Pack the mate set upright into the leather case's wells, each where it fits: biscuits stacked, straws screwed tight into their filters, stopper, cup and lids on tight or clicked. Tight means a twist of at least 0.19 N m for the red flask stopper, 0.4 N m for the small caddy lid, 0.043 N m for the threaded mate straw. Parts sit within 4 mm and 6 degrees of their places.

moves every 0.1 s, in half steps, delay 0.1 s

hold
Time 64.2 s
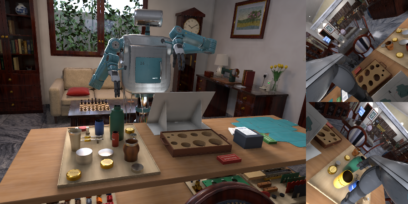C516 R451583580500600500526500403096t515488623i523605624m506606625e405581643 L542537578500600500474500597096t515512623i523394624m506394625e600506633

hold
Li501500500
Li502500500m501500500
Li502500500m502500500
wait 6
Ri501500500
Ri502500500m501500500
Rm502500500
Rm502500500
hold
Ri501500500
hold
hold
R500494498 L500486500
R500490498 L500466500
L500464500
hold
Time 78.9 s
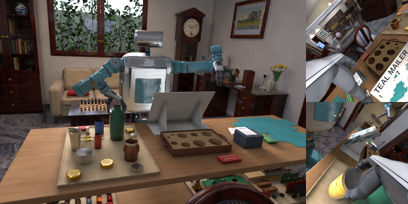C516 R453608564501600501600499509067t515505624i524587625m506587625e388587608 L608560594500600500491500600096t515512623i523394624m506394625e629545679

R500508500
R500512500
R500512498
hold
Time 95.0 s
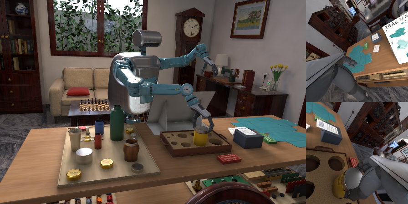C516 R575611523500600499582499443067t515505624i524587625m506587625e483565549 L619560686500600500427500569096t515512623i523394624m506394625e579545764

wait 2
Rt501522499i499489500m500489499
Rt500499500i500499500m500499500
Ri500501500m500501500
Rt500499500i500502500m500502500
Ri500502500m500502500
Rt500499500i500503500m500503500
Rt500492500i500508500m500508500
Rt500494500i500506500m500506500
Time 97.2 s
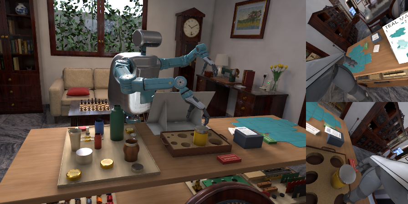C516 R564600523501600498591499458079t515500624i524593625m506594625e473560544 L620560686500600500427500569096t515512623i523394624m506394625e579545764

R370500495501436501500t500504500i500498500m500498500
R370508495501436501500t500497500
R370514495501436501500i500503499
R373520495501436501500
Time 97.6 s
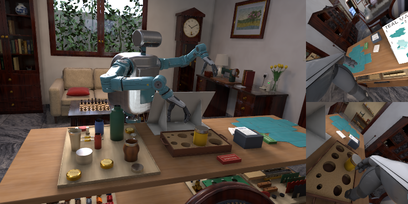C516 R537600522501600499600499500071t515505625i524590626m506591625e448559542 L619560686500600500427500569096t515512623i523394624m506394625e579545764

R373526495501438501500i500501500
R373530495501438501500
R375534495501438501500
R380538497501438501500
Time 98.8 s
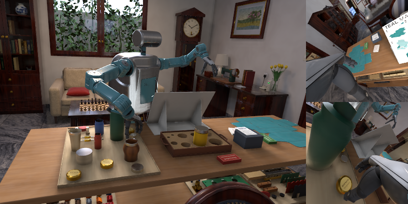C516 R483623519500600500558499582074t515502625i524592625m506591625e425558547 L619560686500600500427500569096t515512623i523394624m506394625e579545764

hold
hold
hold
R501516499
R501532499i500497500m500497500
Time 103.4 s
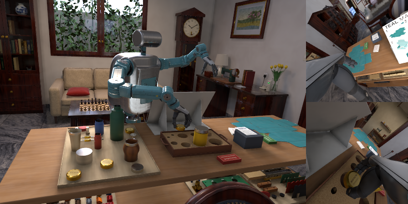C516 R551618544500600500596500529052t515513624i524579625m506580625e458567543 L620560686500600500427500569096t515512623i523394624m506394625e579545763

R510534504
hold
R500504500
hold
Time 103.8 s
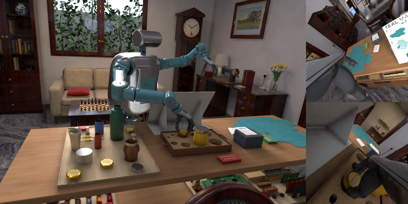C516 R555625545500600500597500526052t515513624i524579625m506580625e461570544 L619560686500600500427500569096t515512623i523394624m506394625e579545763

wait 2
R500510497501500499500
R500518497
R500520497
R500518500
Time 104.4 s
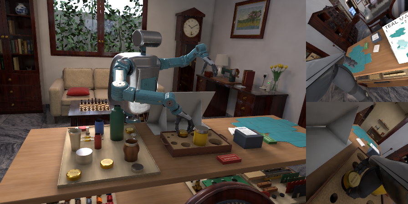C516 R555626545501600501597499526052t515513624i524579625m506580625e461571544 L619560686500600500427500569096t515512623i523394624m506394625e579545763

R501516501t502511499
R500512500
R500506500
hold
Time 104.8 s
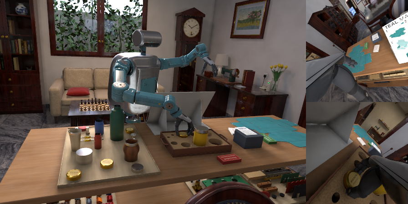C516 R555630545501600501597499526052t516513624i524580625m506580625e462572545 L619560686500600500427500569096t515512623i523394624m506394625e579545763

hold
Rt500505500i499497500m500498500
Rt501500500i500499500m500499500
Rt500499500i500501500m500501500
Rt500499500i500502500m500502500
Rt500499500i500503500m500503500
Rt500498500i500503500m500503500
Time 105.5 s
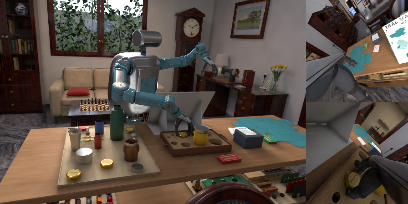C516 R555630545501600501597499526055t516511625i524581625m506581626e462572545 L619560686500600500427500569096t515512623i523394624m506394625e579545763

Rt499495500i500505500m500505500
Rt499496500
Rm500503500
hold
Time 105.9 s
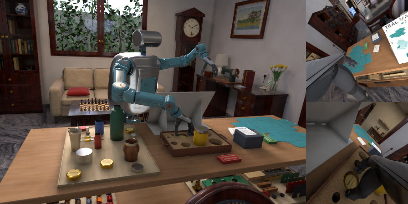C516 R555630545501600501597499526064t516507625i524586625m507586626e462572545 L619560686500600500427500569096t515512623i523394624m506394625e579545763

hold
hold
R499476499
R493450493t500497500i500503500m500503500
R471430475500506500500t500493500i500507500m500507500
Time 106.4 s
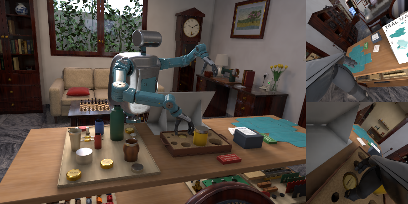C516 R555627544501600501597499526066t516506625i524587625m507587625e461572545 L620560686500600500427500569096t515512623i523394624m506394625e579545763

R443426455500512500500
R425430437500518500500
R414442430500520500500
R410452426500520500500e422460501
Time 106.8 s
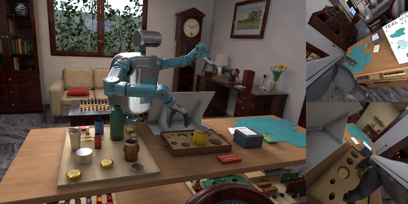C516 R543612534501600500599499516079t515500625i524594625m507594625e451565542 L619560686500600500427500569096t515512623i523394624m506394625e579545763

R407458424501520501500
R406462422501520501500
R404468421500520503500
R404474421499520501500
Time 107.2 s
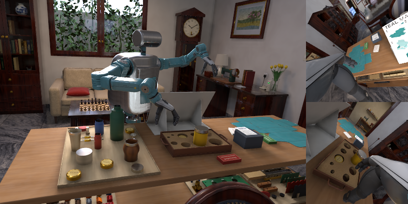C516 R523604518501600501600499502079t515499625i524594625m507594625e435557543 L619560686500600500427500569096t515512623i523394624m506394625e579545764

R403476419500520500500
R403482419500520500500
R406488422500520503500
R414496430500520503500
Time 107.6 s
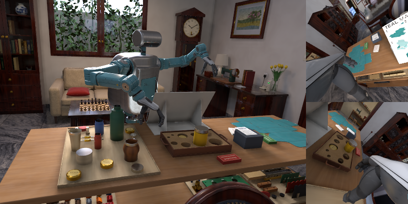C516 R501599499501600500599499486079t515499625i524594625m507594625e423552547 L619560686500600500427500569096t515512623i523394624m506394625e579545764

R425504437499518501500
R435514447499514501500
R448524456500510500500
R465534470
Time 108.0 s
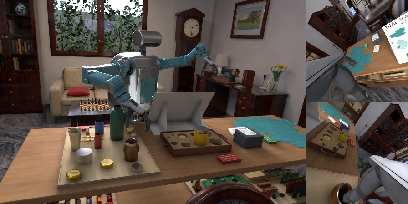C516 R488601489500600500597500476079t515499625i524594625m507594625e421551548 L619560686500600500427500569096t515512623i523394624m506394625e579545764

R481538485499502501500
R493526496
R499510499
hold
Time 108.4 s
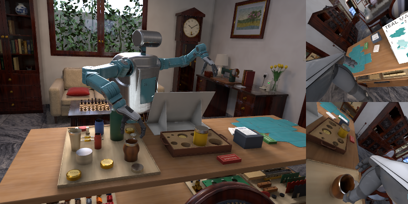C516 R484607486500600500597500474079t515499625i524594625m507594625e421552548 L619560686500600500427500569096t515512623i523394624m506394625e579545764

hold
hold
R500516500
R499532501t500502500i500497500m500497500
R499538501t500504500i500495500m500495500
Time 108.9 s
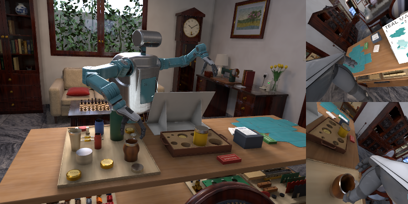C516 R484609486500600500597500474079t515499625i524594625m507594625e421552548 L619560686500600500427500569096t515512623i523394624m506394625e579545763

R500532500
R500526500t499500500i500499500m500499500
R500522500t500506500i499497500m500497499
R499518499t500501500i499500500m500499500
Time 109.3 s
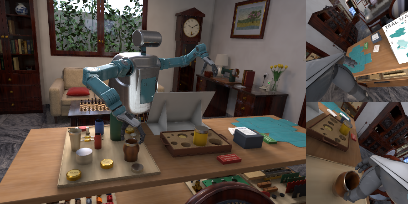C516 R484615486500600500597500475072t515502625i524589625m507590625e422554548 L619560686500600500427500569096t515512623i523394624m506394625e579545763

R500516500t500505500i500497500m500497500
R500510500t500499500i500501500m500501500
hold
hold
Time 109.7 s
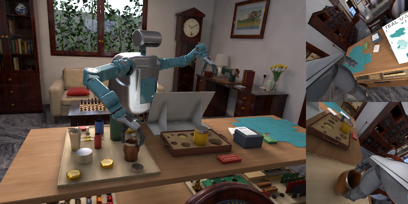C516 R484618486500600500597500475068t515505625i523588625m507588625e422555548 L619560686500600500427500569096t515512623i523394624m506394625e579545763

Rt500501500i500497500m500497500
Rt500503500i500495500m500495500
Rm500495500
Rt500503500i500495500m500495500
Rt500503500i500495500m500495500
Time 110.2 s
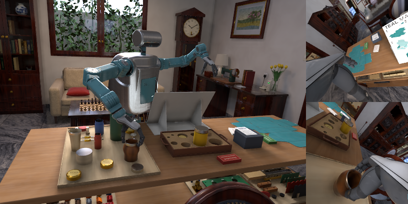C516 R484618486500600500597500474062t515507625i523584625m506584625e422555548 L619560686500600500427500569096t515512623i523394624m506394625e579545763

Rt500503500i500495500m500495500
Rt500503500i500499500m500495500
Ri500498500m500499500
Rt500513499i500494499m500495499
Rt501522498i499489499m500491498
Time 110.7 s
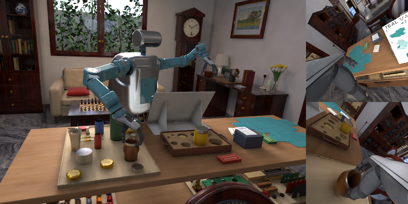C516 R484618486500600500597500474056t515509625i524580625m506580625e422555548 L619560686500600500427500569096t515512623i523394624m506394625e579545764

Rt501524497i499489499m500489498
Rt502525496i499487498m500487497
Ri499486498
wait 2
R500482500
R500466500
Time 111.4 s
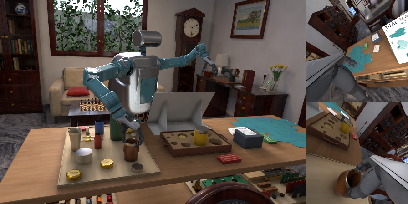C516 R484618486500600500597500474053t515511625i524579625m507579625e422555548 L619560686500600500427500569096t515512623i523394624m506394625e579545763

R500458500
R500464500
R500478500
hold
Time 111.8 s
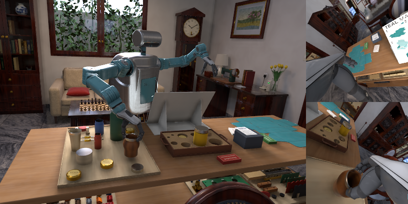C516 R484611486500600500597500475053t515511625i524579625m507579625e421553548 L619560686500600500427500569096t515512623i523394624m506394625e579545763

hold
B501501500
B506507500
B516518500
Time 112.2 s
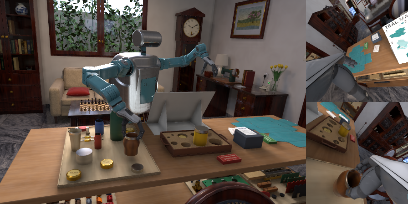C516 R484610486500600500597500474053t515511625i524579625m507579625e421553548 L620560686500600500427500569096t515512623i523394624m506394625e579545764

B525529500
B528533501
B525529501
B516519500
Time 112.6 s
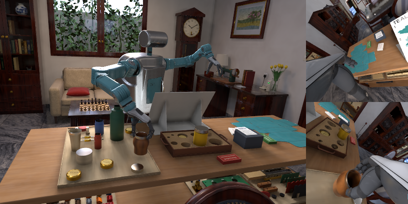C516 R499610490500600500597500475053t515511625i524579625m507579625e435553552 L634561690500600500427500568096t515512623i523394624m506394625e593545767

hold
hold
hold
hold
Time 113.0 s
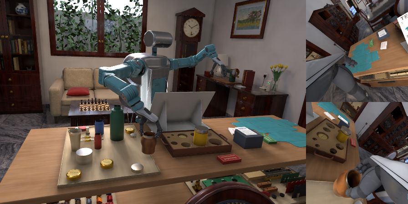C516 R504610492500600500597500475053t515511625i524579625m507579625e441553554 L639560692500600500427500569096t515512623i523394624m506394625e599545769

hold
hold
hold
hold
